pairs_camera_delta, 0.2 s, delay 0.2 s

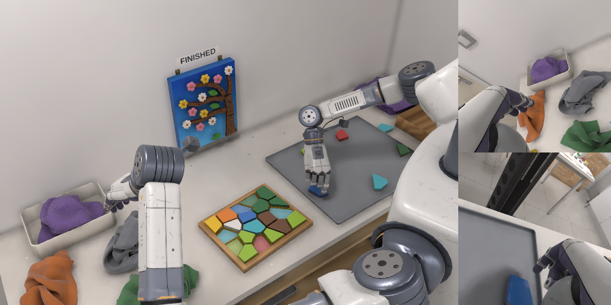R 293 101 1401, 5 77 63, 10 63 -77, 36, tips 15 12 124, 15 82 125, 6 44 74, -10 40 66, -22 39 59. L -183 128 915, 5 77 63, 79 36 -49, 96, tips 15 12 123, 21 -106 124, 4 -106 125, -12 -107 122, -28 -104 102. Base. Camera 1028, -5 -77 -63

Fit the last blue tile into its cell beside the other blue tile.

R: position x=+1 y=+13 z=+11 rotation rx=+0.1 ry=+1.2 rz=+1.0 grip=-1 index index_x=+0 index_y=+0 index_z=+0 middle middle_x=+0 middle_y=+0 middle_z=+0 ring ring_x=+0 ring_y=+0 ring_z=+0 little little_x=+0 little_y=+0 little_z=+0 | L: position x=+0 y=+0 z=+0 | base forward=+0 left=+0 turn_left=+0.0
